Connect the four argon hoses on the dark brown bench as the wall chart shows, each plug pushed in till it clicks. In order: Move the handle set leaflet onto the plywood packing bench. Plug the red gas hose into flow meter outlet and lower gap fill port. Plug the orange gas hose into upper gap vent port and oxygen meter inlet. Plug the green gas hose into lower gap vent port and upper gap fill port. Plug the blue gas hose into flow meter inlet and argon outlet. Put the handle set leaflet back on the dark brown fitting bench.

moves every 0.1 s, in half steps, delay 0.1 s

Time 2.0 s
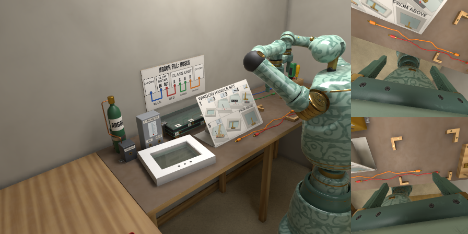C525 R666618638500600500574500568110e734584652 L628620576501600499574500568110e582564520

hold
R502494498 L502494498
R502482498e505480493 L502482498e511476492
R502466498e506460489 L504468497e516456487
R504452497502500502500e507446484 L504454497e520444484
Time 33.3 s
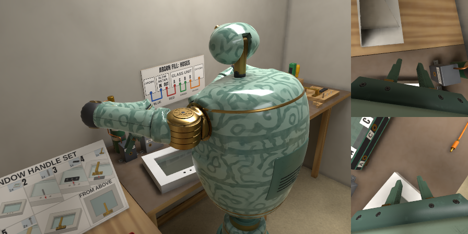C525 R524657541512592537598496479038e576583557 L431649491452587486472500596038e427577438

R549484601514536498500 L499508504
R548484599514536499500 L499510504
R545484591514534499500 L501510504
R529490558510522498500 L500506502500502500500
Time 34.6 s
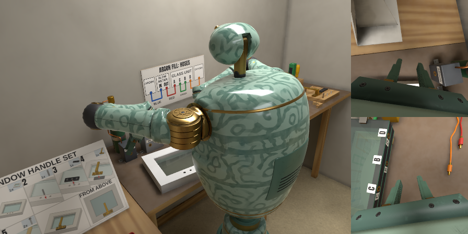C525 R538652570527587541583500445038e590579559 L431652492452587486472500596038e428579439

B495485500
B494481500
B493477500
B492474500
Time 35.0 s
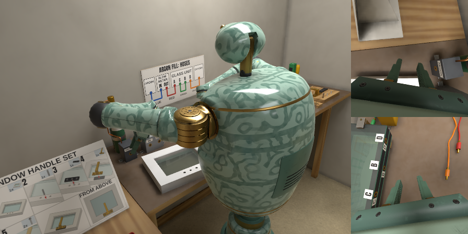C525 R544652572527587541583500445038e596579561 L437652494452587486472500596038e433579441

B491471500
B490468500
B488464500
B487461500
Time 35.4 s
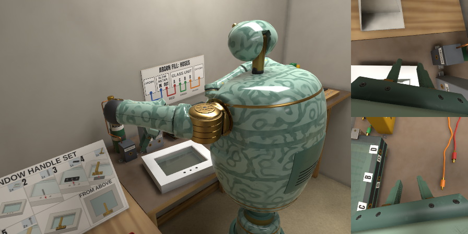C525 R556652576527587541583500445038e608579565 L449652498452587486472500596038e445579445

B487459500
B486456500
B485453500
B485451500
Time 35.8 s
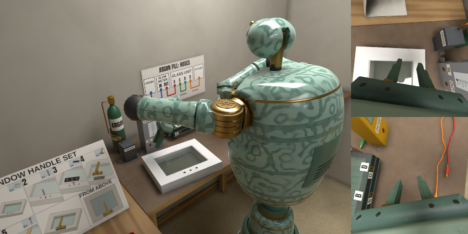C525 R573652582527587541583500445038e625579571 L466652504452587486472500596038e462579451

B484450500
B484449500
B483447500
L502498500 B483446500
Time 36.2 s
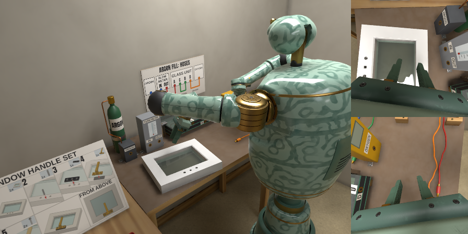C525 R594652589527587541583500445038e645579578 L487652511452587486472500596038e483579458

B482445500
B482444500
B482444500
B482444500
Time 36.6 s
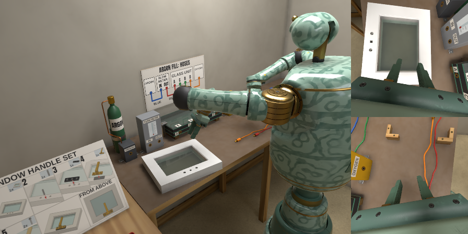C525 R617652596527587541583500445038e668579585 L510652518452586486472500596038e506579465

B483444500
B483445500
B483446500
B483447500
